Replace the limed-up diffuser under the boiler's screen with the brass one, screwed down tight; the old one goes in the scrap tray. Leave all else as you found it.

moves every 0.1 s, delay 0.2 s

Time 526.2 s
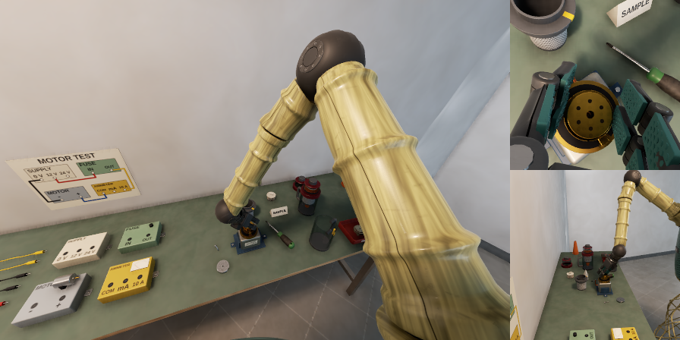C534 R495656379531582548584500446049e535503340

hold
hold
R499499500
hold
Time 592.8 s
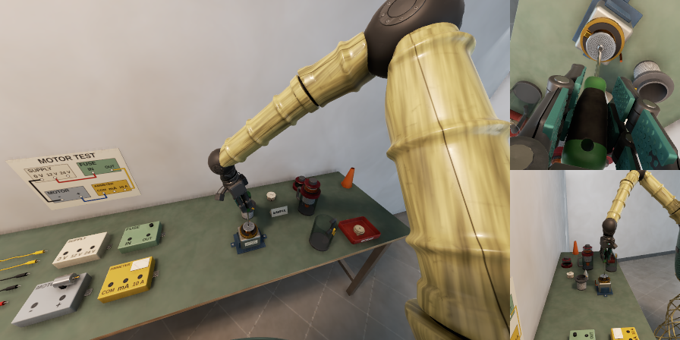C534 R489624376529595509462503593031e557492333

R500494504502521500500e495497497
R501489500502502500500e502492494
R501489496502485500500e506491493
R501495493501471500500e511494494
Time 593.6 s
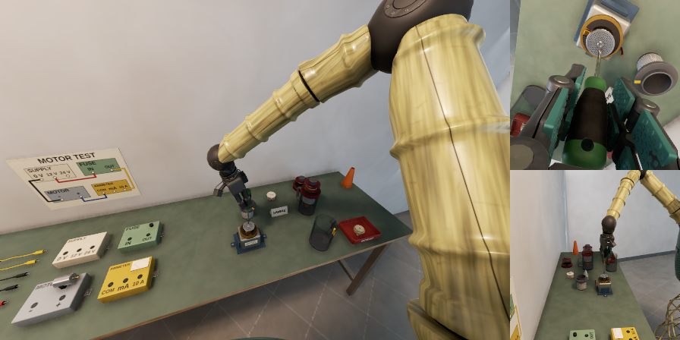C534 R490621374525595518439502579031e562489330

R507500496500445500500e550509499
R506500499499446500500e554514500
R506500500499450500500e552518501
R506501501500455500500e550522502
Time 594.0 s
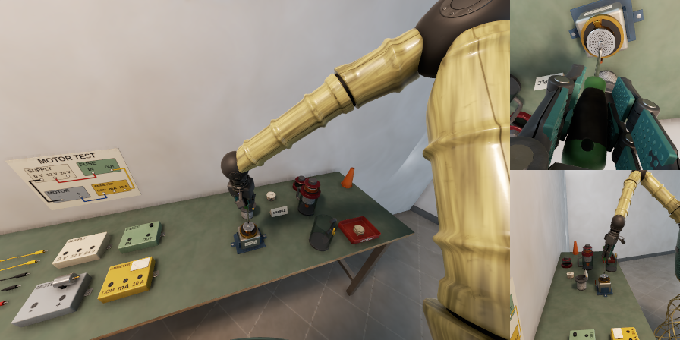C534 R493620373503595531400501507031e583493330

R505501501500459500500e545524502
R504500503500461500500e541525502
R504500503500462500500e538527503
R504500504500463500500e534529504
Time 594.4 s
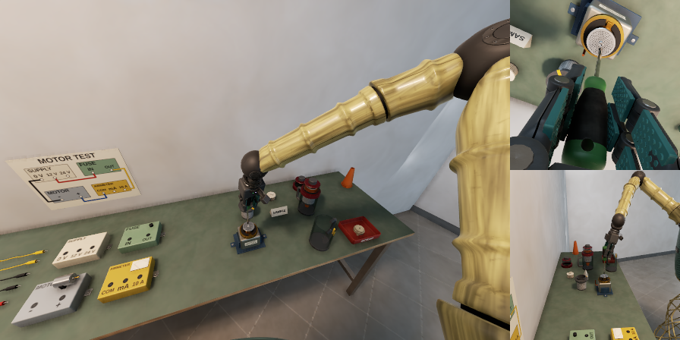C534 R495621373484595526416501445031e603503331

R503500505500464500500e530532505
R502501505500464500500e527533506
R501500505500464500500e522534508
R500500505500463500500e516534510
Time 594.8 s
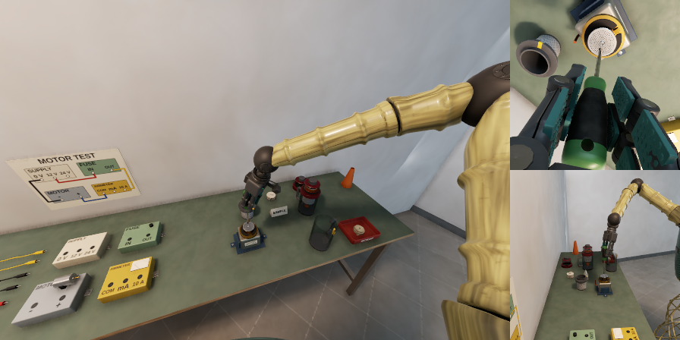C534 R496621375474595516452501412031e613513332

R499500505500462500500e510533511
R498501506500461500500e503531513
R497501506500460500500e499529514
R496500506500459501500e491526516
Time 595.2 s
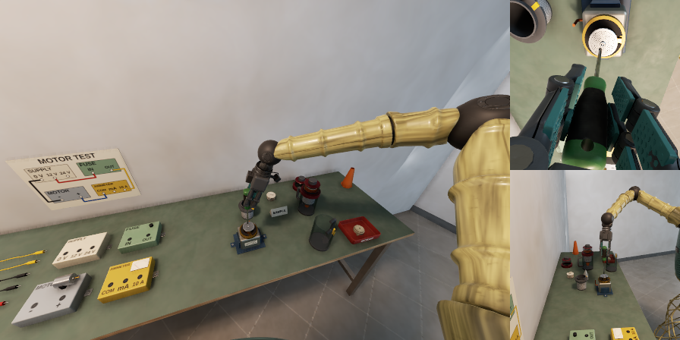C534 R496621378470595497514501401031e621531338

R495500505500456500500e486523517
R494500505500454500500e479520519
R492500505500452500500e473516520
R491500504500449500500e468513520
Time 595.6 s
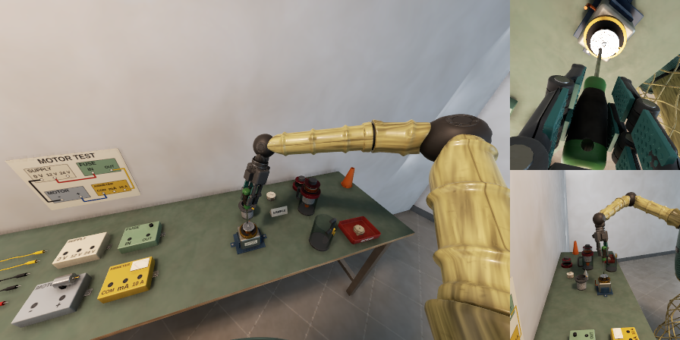C534 R494621380478595478572501431031e615541345

R490501502500447500500e465511519
R490500500500445500500e463508517
R492500500500457500500e471504512
R496500500500479500500e487501505
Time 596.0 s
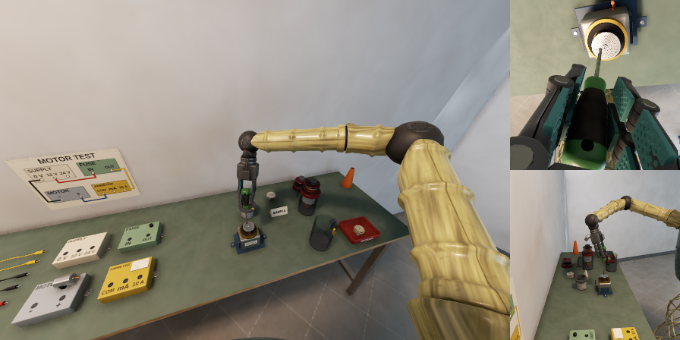C534 R491621381500595469600501504031e600547353

R499499499e497500501
hold
hold
R504502499501500500500
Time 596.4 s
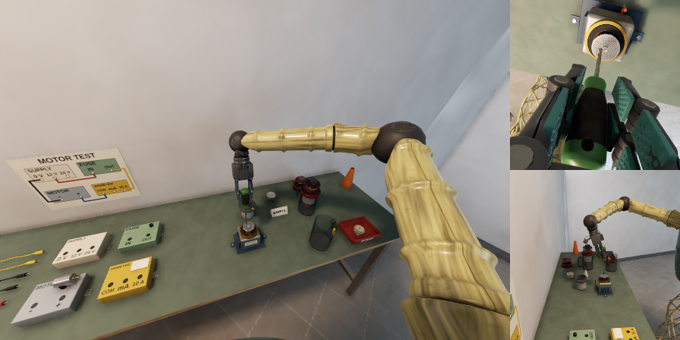C534 R490621382506595469598502522031e596547355

R508504497
R507504497
R504504499500501500500
R501507500500505500500
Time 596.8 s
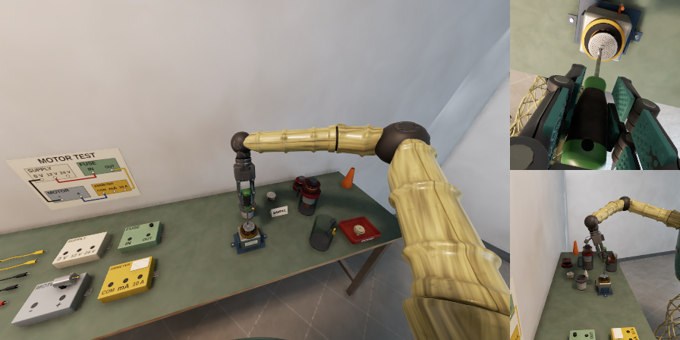C534 R492622381505595470598501522031e599547354

R500508500500511500500
R503505500500523500500e514502495
R505505499500534500500e523501491
R506505498500539500500e527498488
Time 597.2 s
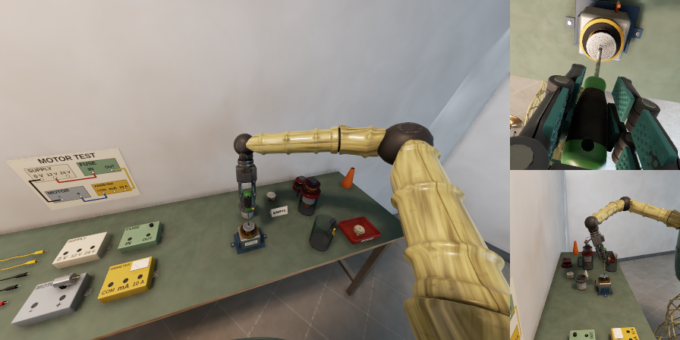C533 R493624381500595469600501503031e602547353

R506505497500540499500e526496487
R505505496500540499500
R505505496500540499500
R504505496499540499500e520487485
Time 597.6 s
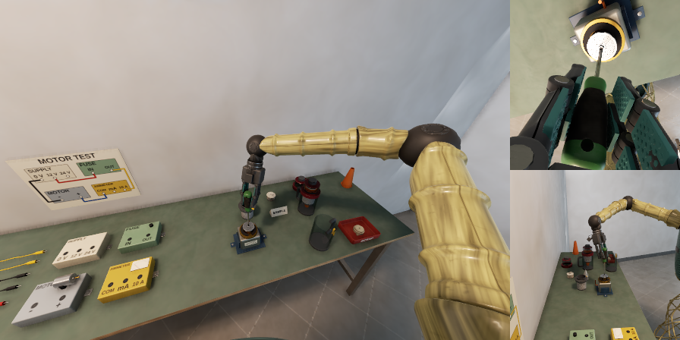C534 R495624380481595475584503446031e614545347

R504505495499540499500e516486486
R503505495499540499500e511482487
R502505494499540499500e505478488
R500505494499539499500e500475489
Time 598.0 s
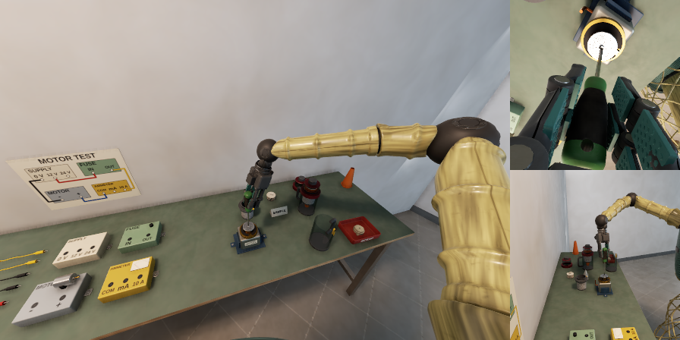C534 R497624378470595491538503408031e622538340

R499504494498539499500e494473491
R498504494498538499500e489471493
R498504494498537499500e484469495
R497504494498536500500e479469496
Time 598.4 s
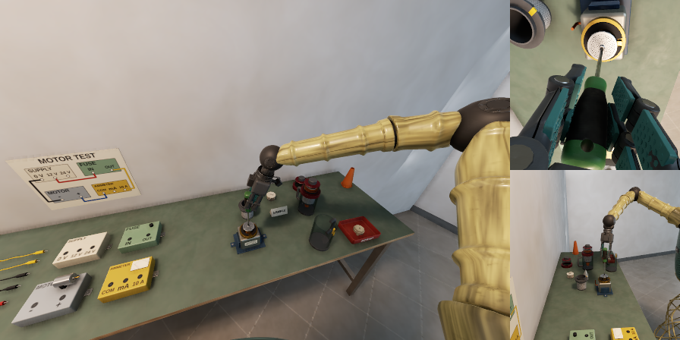C534 R497624376469595509481503402031e621526335

R496504494499535500500e475471498
R496504495499534500500e473475499
R496504497498532500500e473479501
R496504498498530501500e474483502
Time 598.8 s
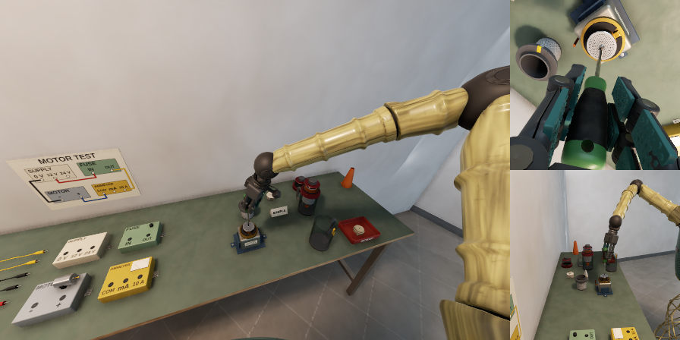C533 R496624374478595523434503425031e611512333

R496504498498529501500e473484502
R495504498499530501500e472487503
R494504498499531501500e471489504
R494504499499530501500e471490504
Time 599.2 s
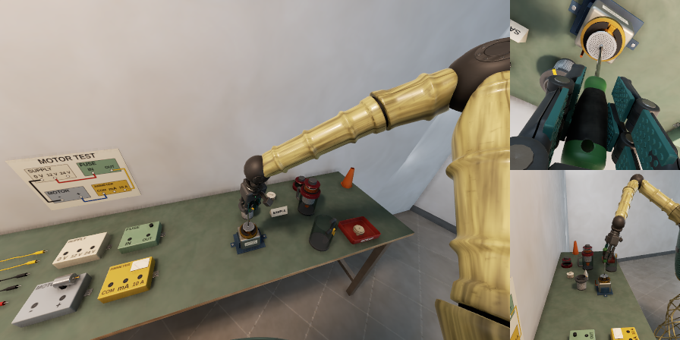C534 R495624373489595530409502459030e599504334

R495504500499530501500e472492504
R496504500499525502500
R498504500500514502500
R499504501500506502500
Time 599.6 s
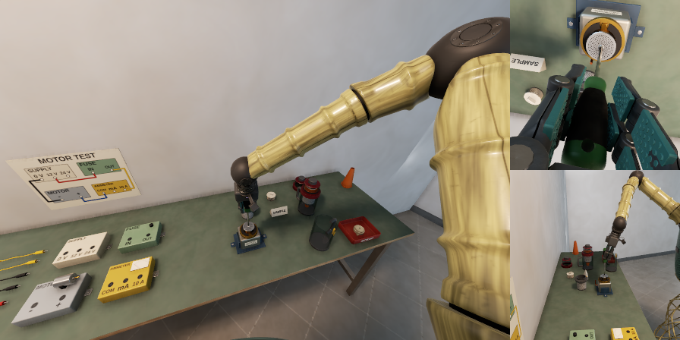C534 R493624372502595531400503497031e588499334

hold
hold
R497504501500515501500
R496504502500526501500e477496504
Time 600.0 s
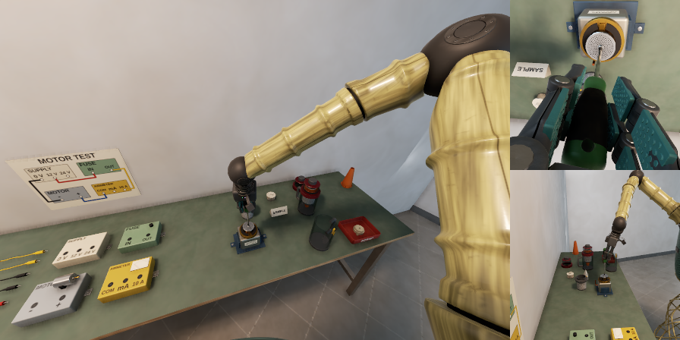C534 R493624372502595531400502500030e587499334

R495504502500530501500e475497505
R496504503500529501500e477498504
R498504502501519502500
hold
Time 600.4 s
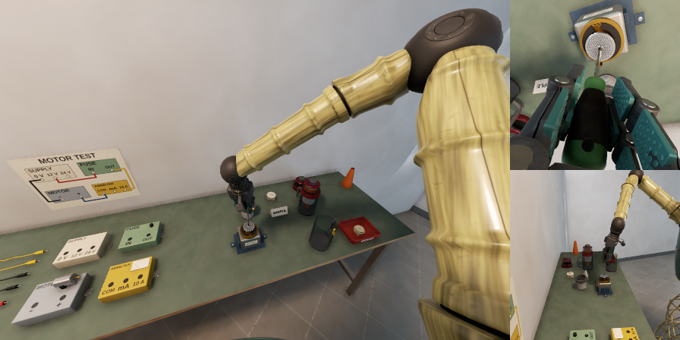C534 R491624373514595528407503536031e577497335

hold
hold
R501502501500497500500
R501500500500491500500
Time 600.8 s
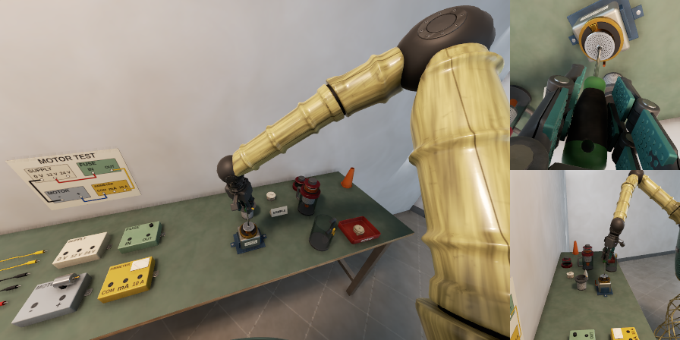C534 R491624373514595528409501540031e576497335

R501495500500492501500
R502491499e510498496
R505492495e510497496
R508496492e509497495
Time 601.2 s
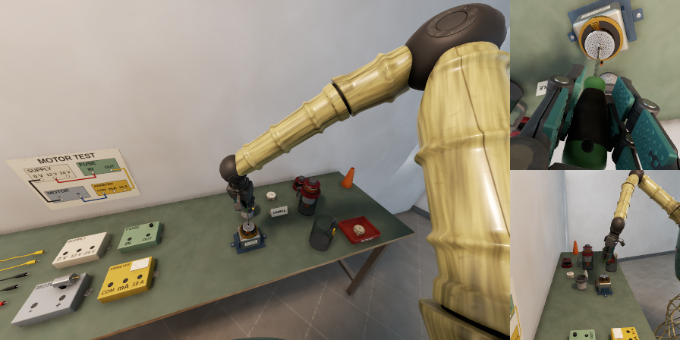C534 R492622373510595529405501532031e580496334

R506499494e505498497
Re501500499
R500500500
hold
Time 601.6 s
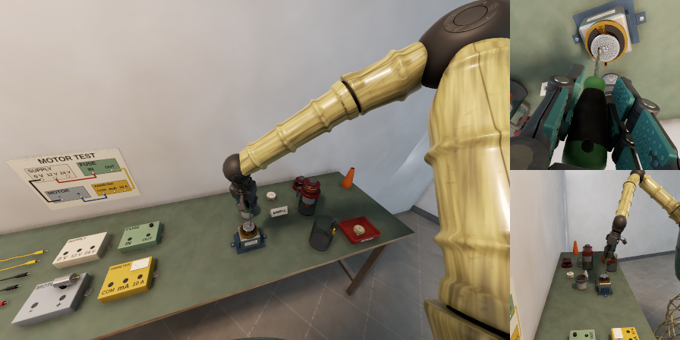C534 R494621370510595529405500532031e582496332

R499497500500504500500
R497488503501521500500e484492497
R494478508501539500500e472487495
R493476512500548500500e468487496
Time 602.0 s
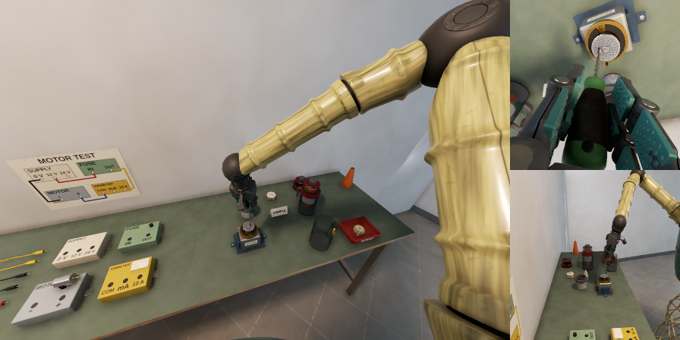C534 R494619371514595528410500545031e579494332

R495479515500550500500e471491498
R501482517500548501500e479496499
R508485516500545503500e493499499
R522495510499538508500e523502498
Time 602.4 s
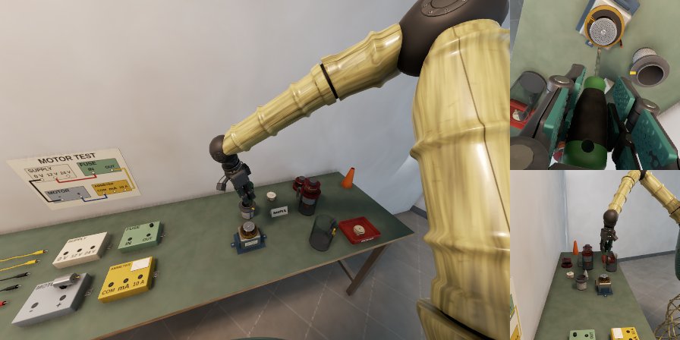C534 R492611377528595514456500590031e571490331

R537506503499531514500e550502492
R547517497501524520500e555492478
R549523493503519523500e546481467
R541525490505518523500e535480466
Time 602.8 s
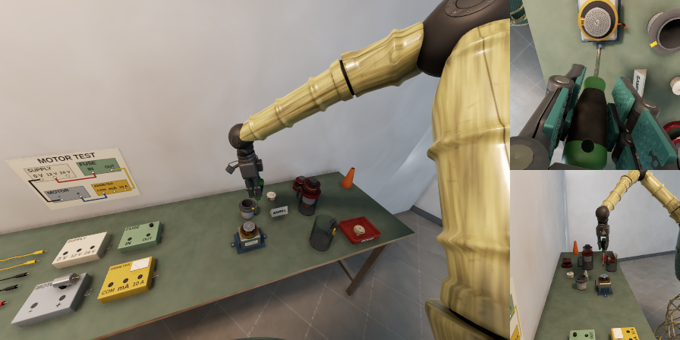C534 R506612380511599499513500599031e584489326

R532525491507518522500e526484470
R525527494509517522500e517488478
R521528498510517522500e511494487
R518530500512516522500e512504498
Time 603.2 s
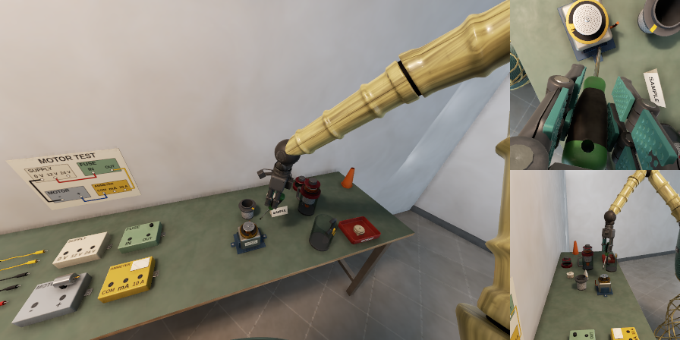C534 R521622377481598508537500593031e596483316

R514532502513515521500
R513536503515515520500e537537520
R513539503516514520500e548554525
R514540502516512518500e551564525
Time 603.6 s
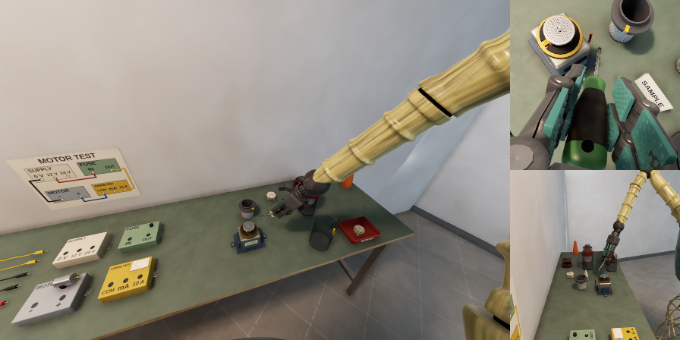C534 R529638377453580536561500579031e608491317

R511537500515509516500e549570522
R509535499514508514500
R508533499514508512500
R508531500514508511500e532572512
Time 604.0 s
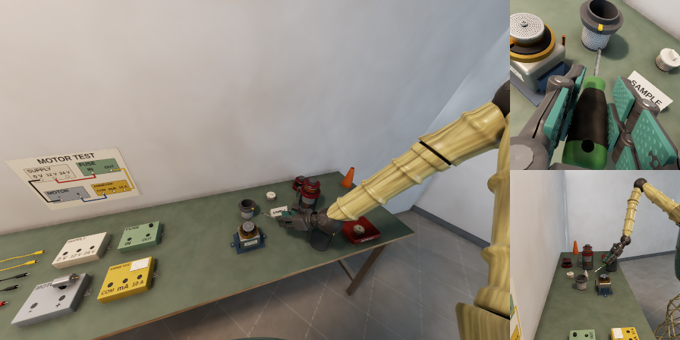C534 R534654378444557560573500568031e628520326

R507532500512506510500e524568510
R504536499508504507500e514559511
R501538499505502503500e503549513
R499535500e496537513
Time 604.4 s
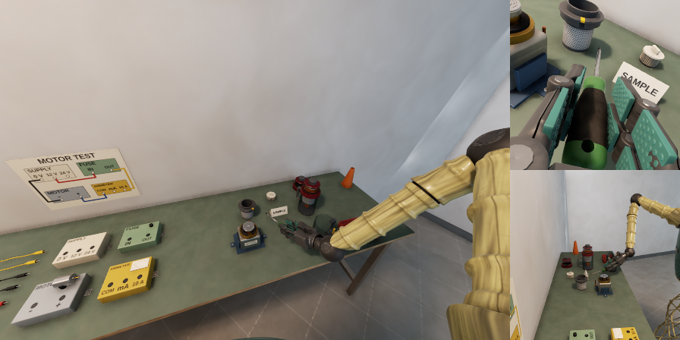C534 R538669378444538574580500560031e638548331

R498528500e493526511
R499519499e495516507
R499510499e498510503
R499503499e499504501
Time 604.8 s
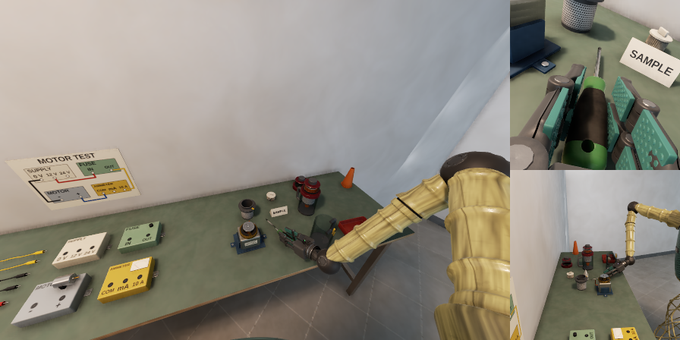C534 R538681378445536575580499560031e637560336

Re498500501
R499500500
hold
R499500500500500501519
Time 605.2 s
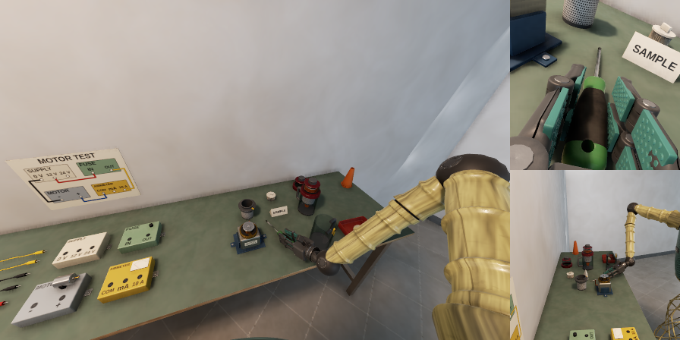C534 R538682378445536575580499560031e636561336

hold
hold
hold
hold
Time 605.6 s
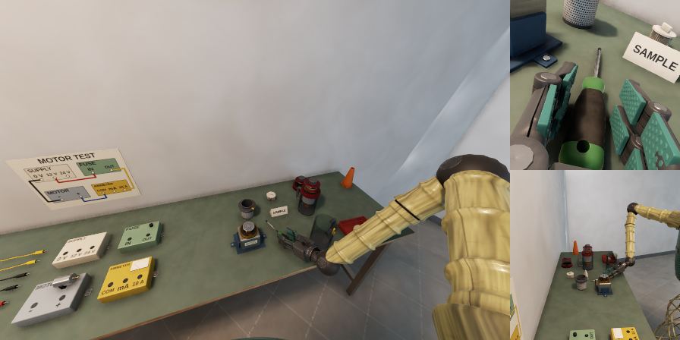C534 R538682378444536575580500560050e637561336

hold
R500488500498500498500
R500477500494500495504
R499478501486500489500e493449493
R498485501479500484505e482441496
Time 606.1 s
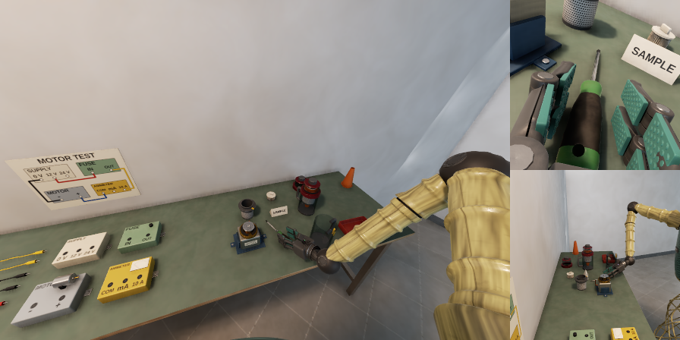C534 R538678378445540573580500560053e636554334

R497489500477500483500e468438501
R498491500478500484500e456440505
R499492499480500485500e444440508
R499492499482500486504e435444508
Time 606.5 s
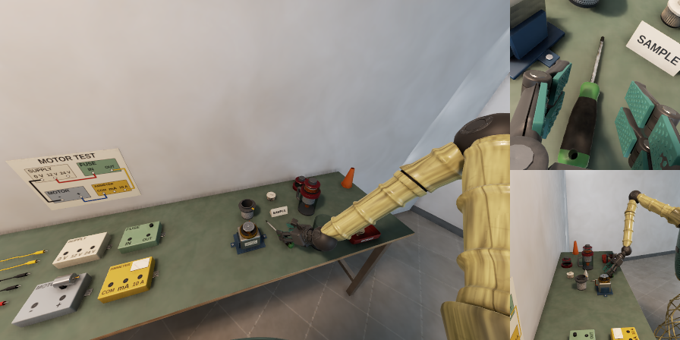C534 R538673378459572555580500560058e625529334

R498493500485500488500e435452507
R499495500487500490500e435460505
R500495500487500491500e431464504
R500495500487500491500e425467502
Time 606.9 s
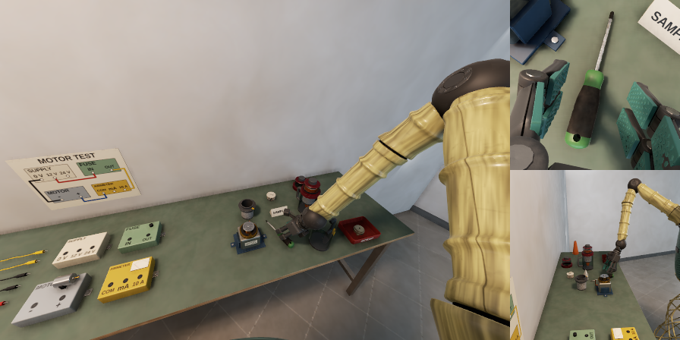C534 R538670378473589537580500560062e599509337

R499495500488500490504e418472500
R498495501489500490500
R498495500489500491500
R499495500489500492500e419492494
